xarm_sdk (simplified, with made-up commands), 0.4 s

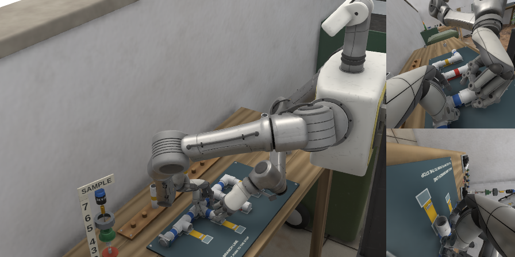R 429 99 46, 68 -10 -72, 14 99 0, 28, tips 13 20 134, 16 82 136, 7 47 76, -11 45 67. L 480 91 47, -31 3 -95, 10 99 0, 31, tips 13 -18 134, 16 -83 136, 7 -48 76, -11 -44 68. Base. Camera -135 1336 1245, 40 -75 -52, -89 -45 -4
right.set_servo_cartesian([429.4, 99.1, 46.2, -179.8, 43.6, 171.9])
right.set_gripper_position(233)
right.move_thumb(13.5, 19.7, 134.4)
right.move_index(16.3, 82.1, 135.7)
right.move_middle(7.2, 46.6, 75.8)
right.move_ring(-10.9, 44.6, 66.6)
left.set_servo_cartesian([480.2, 91.0, 46.8, -179.9, -18.3, 174.2])
left.set_gripper_position(257)
left.move_thumb(13.2, -17.5, 134.0)
left.move_index(16.4, -82.6, 135.6)
left.move_middle(6.6, -47.5, 76.0)
left.move_ring(-10.7, -43.6, 68.2)
base.move(0.0, 0.0, 0.0)

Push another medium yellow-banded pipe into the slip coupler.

right.set_servo_cartesian([437.5, 69.9, 76.3, -179.6, 37.4, 178.7])
right.set_gripper_position(237)
right.move_thumb(13.3, 19.0, 134.4)
right.move_index(16.3, 82.4, 135.6)
right.move_middle(6.4, 47.0, 80.2)
right.move_ring(-10.9, 43.4, 71.0)
left.set_servo_cartesian([516.5, 62.4, 100.6, -180.0, -11.4, 176.4])
left.set_gripper_position(262)
left.move_thumb(12.8, -17.7, 134.0)
left.move_index(16.5, -84.0, 135.6)
left.move_middle(6.9, -47.0, 79.5)
left.move_ring(-10.9, -43.6, 70.7)
base.move(0.0, -0.1, 0.0)
